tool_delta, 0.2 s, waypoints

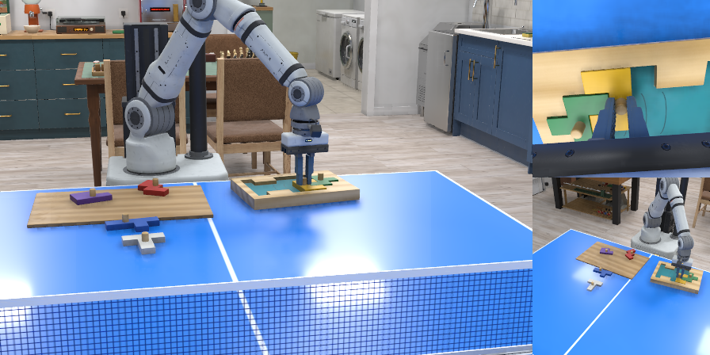R 97 515 1917, -1 100 1, -94 0 -34, 13. Camera 581, 0 26 97, 100 0 0

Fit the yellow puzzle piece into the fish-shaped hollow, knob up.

R500500500500500500513
